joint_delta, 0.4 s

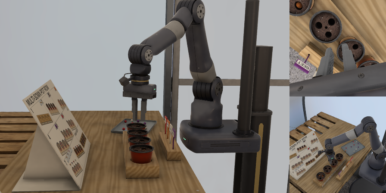R joints -43 31 83 0 66 -19, 397 315 149, 1 1 -100, 89 -46 1, 20. Torso joints 514. Base. Camera 501 1541 447, -10 -98 -18, -100 10 2

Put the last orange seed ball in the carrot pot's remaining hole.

R606430613499461368500 B500500500
